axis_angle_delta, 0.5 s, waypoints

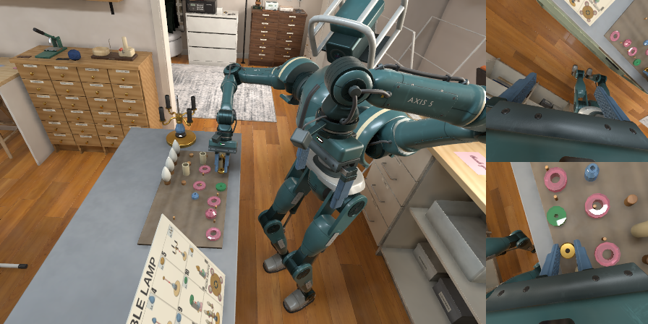R 392 -151 48, 22 39 -89, 87 -49 0, 27. L 370 348 402, 0 0 -100, 0 -100 0, 110. Base. Camera 688 653 763, -34 -71 -62, -92 40 5

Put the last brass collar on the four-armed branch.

right position: 2.7 -12.8 12.9; rotation: 0.01 0.00 -1.00 29.9; gripper: 0.1
left position: 0.0 0.0 0.0
base: 0.0 0.0 0.0
